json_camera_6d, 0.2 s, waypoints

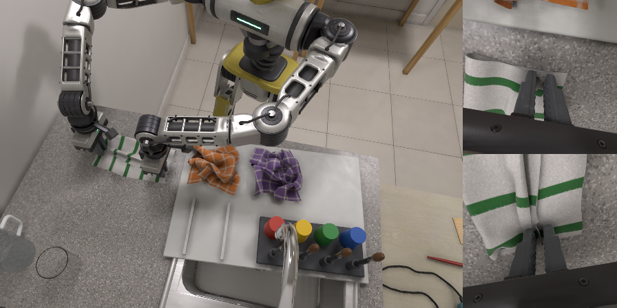R -400 -15 923, -5 53 85, -19 83 -53, 11. L -206 51 897, -5 52 85, -20 83 -52, 11. Base. Camera 1011, 3 -46 -89
{"right": {"position": [-0.400, -0.015, 0.923], "rotation": [0.980, 0.188, -0.059, -0.191, 0.828, -0.527], "gripper": 0.011}, "left": {"position": [-0.206, 0.051, 0.897], "rotation": [0.980, 0.191, -0.063, -0.195, 0.832, -0.519], "gripper": 0.011}, "base": [0.000, 0.000, 0.000]}

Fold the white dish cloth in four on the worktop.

{"right": {"position": [-0.400, -0.019, 0.925], "rotation": [0.979, 0.195, -0.064, -0.199, 0.822, -0.533], "gripper": 0.001}, "left": {"position": [-0.205, 0.047, 0.900], "rotation": [0.980, 0.191, -0.063, -0.196, 0.840, -0.505], "gripper": 0.001}, "base": [0.000, 0.000, 0.000]}
